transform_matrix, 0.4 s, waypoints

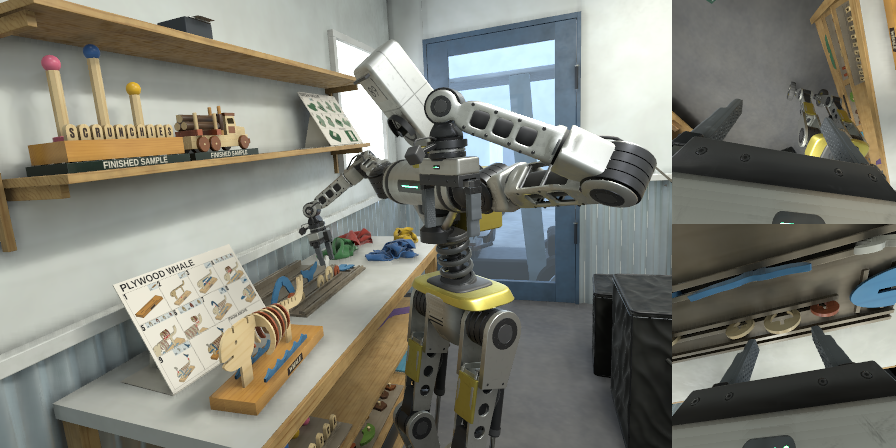R 103 -638 101, -15 15 -98, -75 -66 1, 74. L 248 328 390, 0 0 -100, 0 -100 0, 110. Base. Camera 756 973 553, -40 -90 -18, -91 41 -9
right matrix: 0.648 -0.747 -0.146 0.103 -0.732 -0.664 0.152 -0.638 -0.210 0.008 -0.978 0.101; gripper: 0.074
left matrix: 1.000 0.000 0.000 0.248 0.000 -1.000 -0.001 0.328 0.000 0.001 -1.000 0.390; gripper: 0.110
base: 0.000 0.000 0.000

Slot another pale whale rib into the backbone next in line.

right matrix: 0.650 -0.747 -0.139 0.102 -0.732 -0.665 0.152 -0.637 -0.206 0.003 -0.979 0.042
